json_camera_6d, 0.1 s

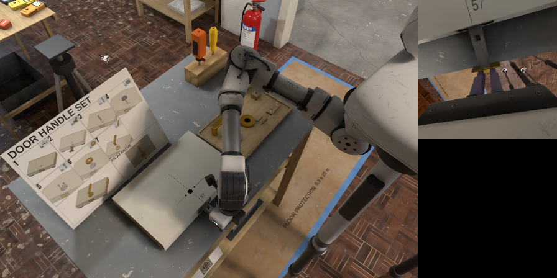R 51 243 919, -1 59 81, 65 -61 46, 13. Base. Camera 926, 0 -59 -81
{"arm": {"position": [0.051, 0.243, 0.919], "rotation": [-0.758, -0.532, 0.378, 0.652, -0.605, 0.456], "gripper": 0.013}, "base": [0.000, 0.000, 0.000]}

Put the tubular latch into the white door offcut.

{"arm": {"position": [0.045, 0.238, 0.923], "rotation": [-0.758, -0.533, 0.376, 0.652, -0.606, 0.456], "gripper": 0.000}, "base": [0.000, 0.000, 0.000]}
